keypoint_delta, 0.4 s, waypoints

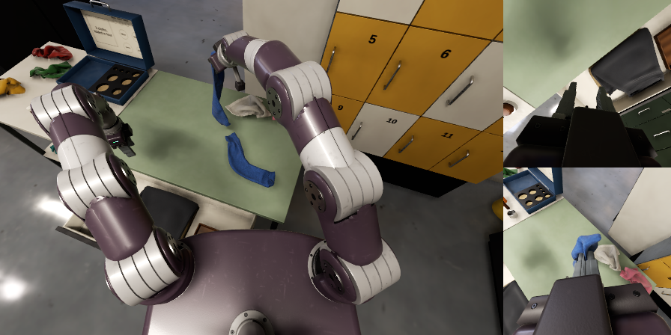R -104 483 683, -31 67 68, 81 -20 56, 4. L -462 710 489, 0 100 1, 34 1 -94, 40. Base. Head 0 60. Camera 1025, 0 87 50, 100 0 0

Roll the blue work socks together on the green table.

R500500500503498503495500498 L500500500499501499499501500 B500500500
